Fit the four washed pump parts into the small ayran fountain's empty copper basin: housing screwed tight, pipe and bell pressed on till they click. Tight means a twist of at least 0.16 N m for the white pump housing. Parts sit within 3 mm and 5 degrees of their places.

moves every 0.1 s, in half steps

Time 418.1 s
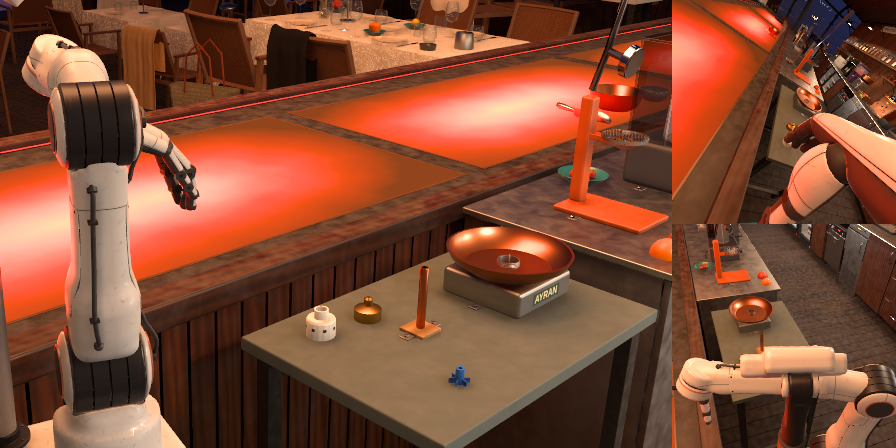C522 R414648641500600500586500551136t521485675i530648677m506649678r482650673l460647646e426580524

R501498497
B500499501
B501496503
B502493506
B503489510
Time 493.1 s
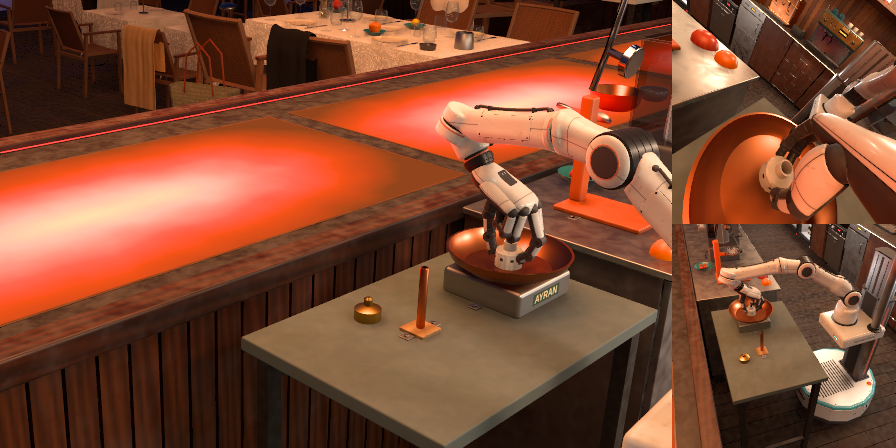C522 R597694713501600501580500440049t517531676i535601678m509600677r486561579l469560572e627621645

Rt510515497i498493498
hold
Rt505508499i499496499m500498499
R506498499t500501500i500499500m500499500
Rt500499500i500501500m500501500
Rt500499500i500502500m500502500
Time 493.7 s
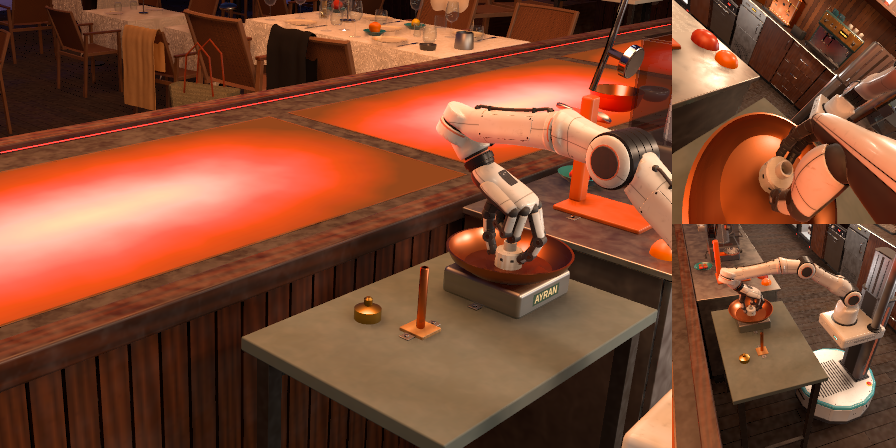C522 R597694713500600500580500441052t516529676i534602678m509601677r486561579l469560572e627621645

Rt501499500i500503500m500503500
Rt501498500i500503500m500503500
Rt501497500i500503500m500503500
Rt501497500
Rr500499501l500499501
Rt502500500m500501500r500500505l501497504
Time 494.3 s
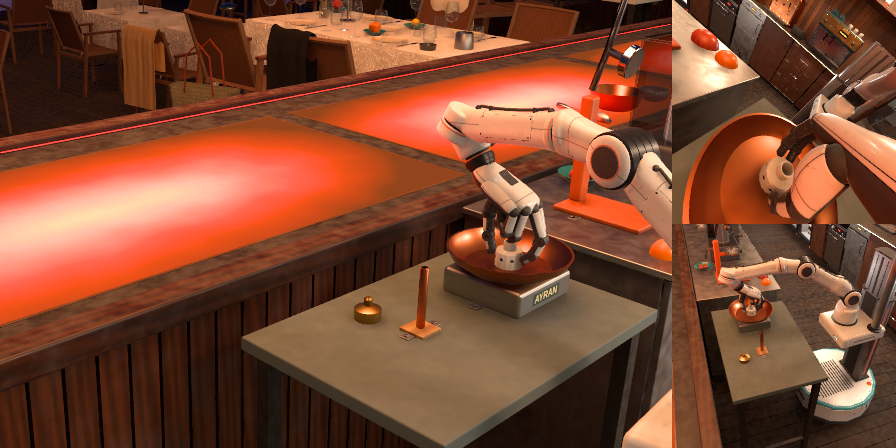C522 R597694713500600500580500440060t517525676i534607678m509605677r486560580l468560572e628621645

Rt503501500m500502501r500498505l502496506
Rt503501500i499500500r500498510l500499506
R501486497500492500500l500499504
R501460497500474500500r500499507
R496440493500456500500t501500500r500500503l501500502
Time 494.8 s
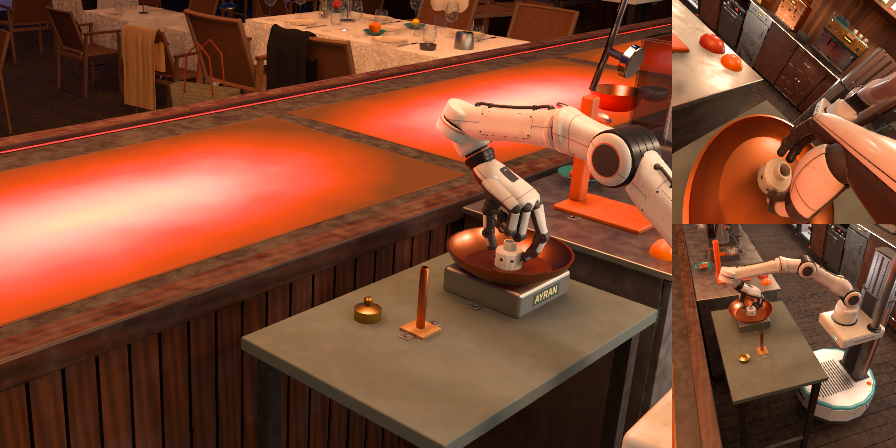C522 R597691713500600500585500448060t520525676i534607678m509607678r486558592l469556580e628618643

R486432482500444500500r500499502l501500502
R470438468502436499500l501500502
R450450451502430499500l500500503
R436464436502426499500
R429472431502426499500l500500502
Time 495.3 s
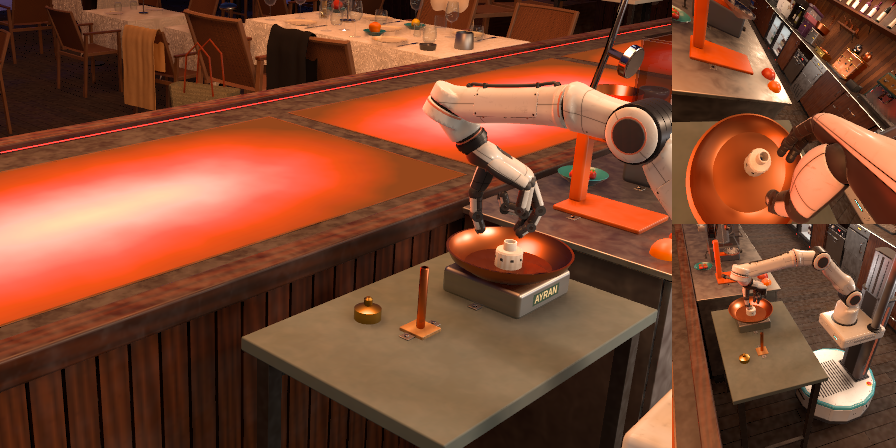C522 R587677704500600500600500506060t521525676i533607678m509607678r486557594l469556584e629602625

R432478432502428499500
R432482433500428500500
R432484432500428500500
R430488432501428502500
R430492432501426502500
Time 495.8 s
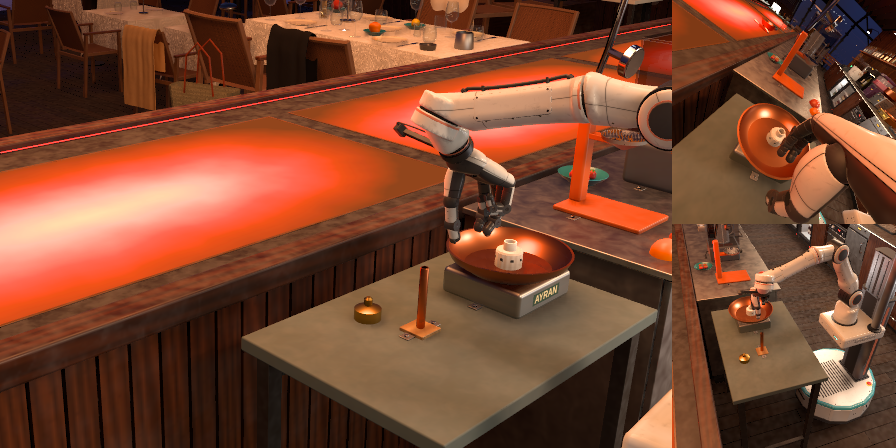C522 R568673686501600500573499568060t521525676i533607678m509607678r486557594l469556585e634591606

R432494432501426502500
R432498432499428503500
R432504433499428503500
R441512442500438504500
R459520458500460504500
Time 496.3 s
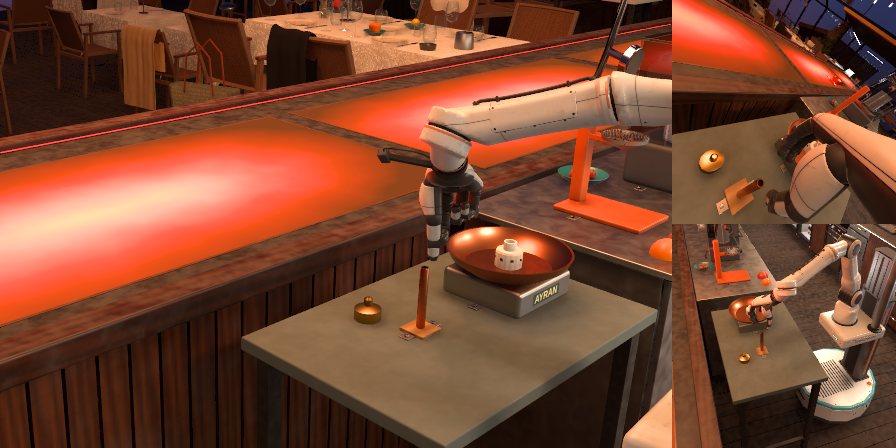C522 R549674668502600500515499599060t521525676i533607678m509607678r486557594l469556585e641585596

R477520476499480503500
R491512491499492503500
hold
hold
hold
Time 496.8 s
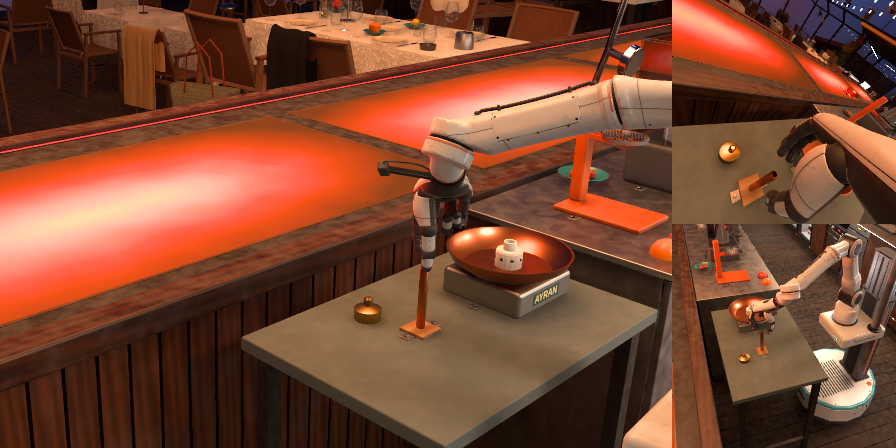C522 R546677665501600500506500600060t521525676i533607678m509607678r486557594l469556585e642585595

hold
hold
R504496503
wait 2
R503498501
hold
R503502501t500502500i500499500m500498500
